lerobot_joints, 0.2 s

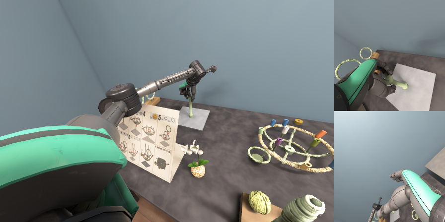R joints 35 63 19 121 -73 51 -99, 471 -223 535, 12 99 4, 99 -12 -5, 96, tips 15 -12 123, 21 106 124, 4 106 125, -13 107 122, -28 104 102. L joints 91 54 -77 71 46 -89 86, 635 474 152, 1 -1 -100, -33 -94 1, 29, tips 15 -25 125, 24 -69 125, 6 -69 125, -10 -40 65, -21 -39 58. Torso joints 180. Base. Head 48 28. Camera 153 68 521, 48 66 -57, 73 -67 -15
{"right_j1.pos": 35.3, "right_j2.pos": 63.2, "right_j3.pos": 18.6, "right_j4.pos": 120.6, "right_j5.pos": -72.6, "right_j6.pos": 51.1, "right_j7.pos": -99.2, "right_grip.pos": 100, "right_thumb_x.pos": 15.0, "right_thumb_y.pos": -12.0, "right_thumb_z.pos": 123.1, "right_index_x.pos": 21.1, "right_index_y.pos": 105.6, "right_index_z.pos": 124.2, "right_middle_x.pos": 4.0, "right_middle_y.pos": 106.3, "right_middle_z.pos": 125.3, "right_ring_x.pos": -12.5, "right_ring_y.pos": 106.7, "right_ring_z.pos": 121.6, "right_little_x.pos": -28.1, "right_little_y.pos": 104.4, "right_little_z.pos": 102.2, "left_j1.pos": 91.0, "left_j2.pos": 54.4, "left_j3.pos": -77.0, "left_j4.pos": 70.7, "left_j5.pos": 46.3, "left_j6.pos": -88.6, "left_j7.pos": 86.2, "left_grip.pos": 31, "left_thumb_x.pos": 14.9, "left_thumb_y.pos": -24.6, "left_thumb_z.pos": 124.6, "left_index_x.pos": 23.9, "left_index_y.pos": -69.1, "left_index_z.pos": 124.8, "left_middle_x.pos": 6.3, "left_middle_y.pos": -69.0, "left_middle_z.pos": 125.2, "left_ring_x.pos": -9.8, "left_ring_y.pos": -39.7, "left_ring_z.pos": 64.6, "left_little_x.pos": -21.2, "left_little_y.pos": -39.1, "left_little_z.pos": 58.2, "t1.pos": 180.0, "forward.pos": 0.0, "left.pos": 0.0, "turn_left.pos": 0.0, "pan.pos": 48.3, "tilt.pos": 27.6}

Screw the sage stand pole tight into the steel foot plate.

{"right_j1.pos": 35.2, "right_j2.pos": 63.2, "right_j3.pos": 18.8, "right_j4.pos": 120.8, "right_j5.pos": -72.7, "right_j6.pos": 51.1, "right_j7.pos": -99.1, "right_grip.pos": 100, "right_thumb_x.pos": 14.9, "right_thumb_y.pos": -12.0, "right_thumb_z.pos": 123.1, "right_index_x.pos": 21.1, "right_index_y.pos": 105.6, "right_index_z.pos": 124.3, "right_middle_x.pos": 3.9, "right_middle_y.pos": 106.3, "right_middle_z.pos": 125.3, "right_ring_x.pos": -12.6, "right_ring_y.pos": 106.7, "right_ring_z.pos": 121.6, "right_little_x.pos": -28.1, "right_little_y.pos": 104.4, "right_little_z.pos": 102.2, "left_j1.pos": 91.5, "left_j2.pos": 50.5, "left_j3.pos": -76.7, "left_j4.pos": 65.7, "left_j5.pos": 45.4, "left_j6.pos": -93.7, "left_j7.pos": 91.0, "left_grip.pos": 30, "left_thumb_x.pos": 14.8, "left_thumb_y.pos": -24.5, "left_thumb_z.pos": 124.6, "left_index_x.pos": 23.9, "left_index_y.pos": -68.3, "left_index_z.pos": 124.8, "left_middle_x.pos": 6.3, "left_middle_y.pos": -68.6, "left_middle_z.pos": 125.2, "left_ring_x.pos": -9.8, "left_ring_y.pos": -39.8, "left_ring_z.pos": 65.8, "left_little_x.pos": -20.7, "left_little_y.pos": -39.2, "left_little_z.pos": 58.7, "t1.pos": 180.2, "forward.pos": 0.0, "left.pos": 0.0, "turn_left.pos": 0.0, "pan.pos": 48.2, "tilt.pos": 27.5}
